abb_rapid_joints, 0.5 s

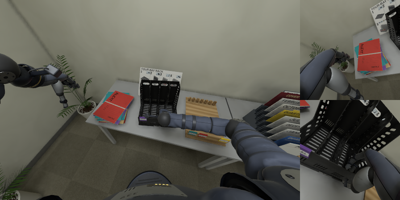R joints 46 34 -82 105 11 -83 92, 498 -130 909, 2 -2 -100, 96 -28 3, 24, tips 15 27 124, 24 66 125, 7 66 125, -10 41 66, -21 40 59. L joints 48 64 -22 127 64 -98 43, 469 308 1244, 0 0 -100, -100 0 0, 96, tips 15 12 123, 21 -106 124, 4 -106 125, -12 -107 122, -28 -104 102. Torso joints 852. Base. Head -6 49. Camera 128 -8 1561, 66 -6 -75, -10 -100 0
T_ROB_R: MoveAbsJ [45.8,34.3,-82.5,105.0,11.3,-82.9,92.5], vmax, fine, tool0;
T_ROB_R: g_MoveTo 23.6;
T_ROB_R: Set_thumb [15.0,27.3,124.0];
T_ROB_R: Set_index [23.9,66.0,125.2];
T_ROB_R: Set_middle [6.6,65.8,125.5];
T_ROB_R: Set_ring [-10.2,40.7,66.1];
T_ROB_R: Set_little [-21.3,39.5,59.3];
T_ROB_L: MoveAbsJ [48.5,64.1,-21.8,127.0,64.4,-98.3,42.7], vmax, fine, tool0;
T_ROB_L: g_MoveTo 96.0;
T_ROB_L: Set_thumb [15.1,12.0,123.1];
T_ROB_L: Set_index [21.1,-105.7,124.2];
T_ROB_L: Set_middle [4.0,-106.2,125.3];
T_ROB_L: Set_ring [-12.5,-106.9,121.5];
T_ROB_L: Set_little [-28.1,-104.4,102.2];
Set_torso [852.2];
Set_base [0.0,0.0,0.0];
Set_head [-5.6,48.8];

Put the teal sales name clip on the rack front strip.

T_ROB_R: MoveAbsJ [36.7,61.7,-80.7,114.8,7.7,-58.5,100.2], vmax, fine, tool0;
T_ROB_R: g_MoveTo 23.5;
T_ROB_R: Set_thumb [15.1,27.3,123.9];
T_ROB_R: Set_middle [6.6,65.8,125.4];
T_ROB_R: Set_ring [-10.3,40.8,66.3];
T_ROB_R: Set_little [-21.5,39.5,58.6];
T_ROB_L: MoveAbsJ [48.5,64.1,-21.8,127.0,64.4,-98.4,42.7], vmax, fine, tool0;
Set_head [-5.5,48.8];
